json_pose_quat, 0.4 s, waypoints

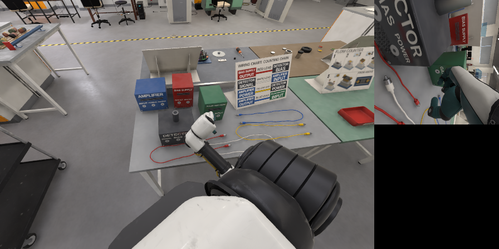R 306 -421 960, -24 -56 -79, 94 -32 -6, 20, tips 17 23 106, 17 71 108, 6 44 74, -10 40 66, -21 39 60. Base. Head -38 52. Camera 49 -50 1536, 48 -38 -79, -62 -79 0
{"arm": {"position": [0.306, -0.421, 0.960], "rotation": [0.163, 0.764, 0.558, -0.279], "gripper": 0.020, "thumb": [0.017, 0.023, 0.106], "index": [0.017, 0.071, 0.108], "middle": [0.006, 0.044, 0.074], "ring": [-0.010, 0.040, 0.066], "little": [-0.021, 0.039, 0.060]}, "base": [0.000, 0.000, 0.000], "head": [-0.665, 0.907]}

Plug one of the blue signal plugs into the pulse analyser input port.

{"arm": {"position": [0.258, -0.491, 0.892], "rotation": [0.218, 0.769, 0.494, -0.343], "index": [0.016, 0.072, 0.107], "ring": [-0.010, 0.040, 0.067], "little": [-0.021, 0.038, 0.060]}}
